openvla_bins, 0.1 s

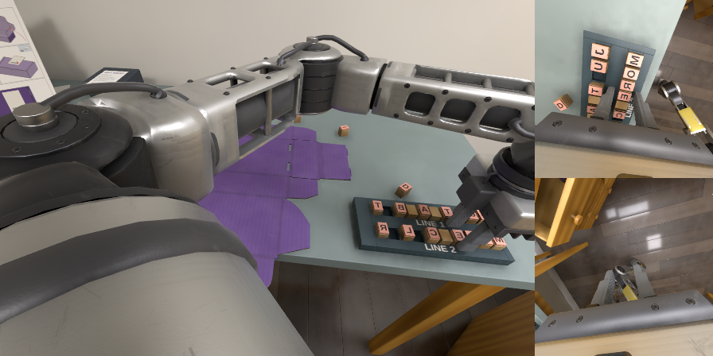R 403 368 25, 0 70 71, -12 71 -69, 34. L 316 89 399, 0 70 72, -11 71 -69, 34. Base. Head 54 46. Camera 387, 0 -70 -72

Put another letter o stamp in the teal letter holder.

128 128 128 128 128 128 78 124 122 125 128 125 125 78 128 128 128 128 128
